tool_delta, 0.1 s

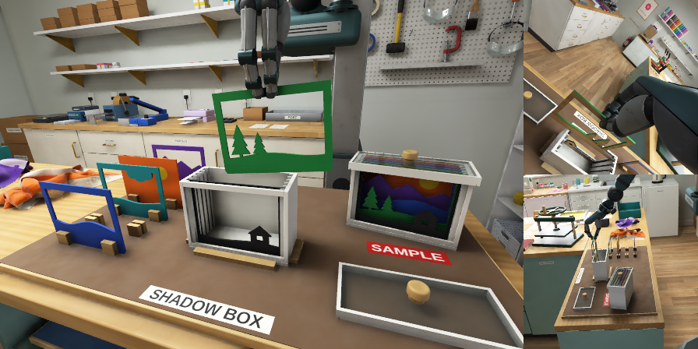R 8 4 323, 1 100 -8, -27 -7 -96, 0, tips 15 39 124, 20 52 125, 4 54 125. Base. Camera 263, -1 34 94, 100 3 0

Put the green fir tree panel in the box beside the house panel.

R483499501499499501500t501510497i500493497m500497499 B500500500
